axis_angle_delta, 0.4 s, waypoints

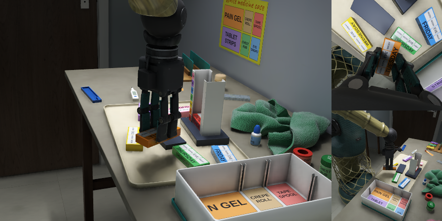R 653 -77 86, 0 0 -100, 61 -79 -1, 39. Camera 555 -831 419, 14 92 -36, 99 -13 5

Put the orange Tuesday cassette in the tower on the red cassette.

position: 3.6 4.1 6.5; rotation: -0.01 0.00 -1.00 37.7; gripper: 3.6
